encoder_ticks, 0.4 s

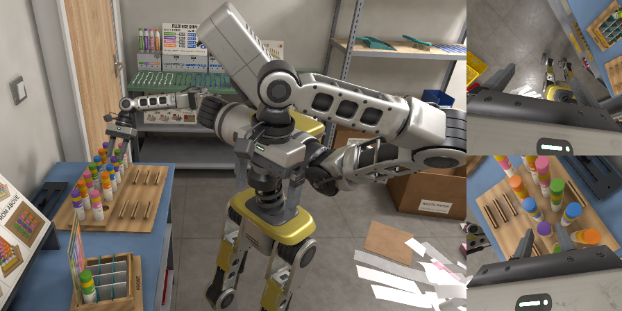R joints 112 125 -115 82 113 -70 -75, 224 -615 145, 50 27 -82, 47 -88 0, 44. L joints -15 132 51 105 -42 102 -135, 320 246 493, 0 0 -100, 0 -100 0, 110. Torso joints 472. Base. Camera 719 570 865, -61 -62 -50, -74 67 6
3322,3466,741,2984,3328,1247,1190,44,1880,3546,2627,3247,1570,3213,517,110,472,0,0,2048

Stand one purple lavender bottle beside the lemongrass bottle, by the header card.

3331,3465,716,2979,3330,1263,1180,44,1880,3546,2627,3247,1570,3213,517,110,472,0,0,2048
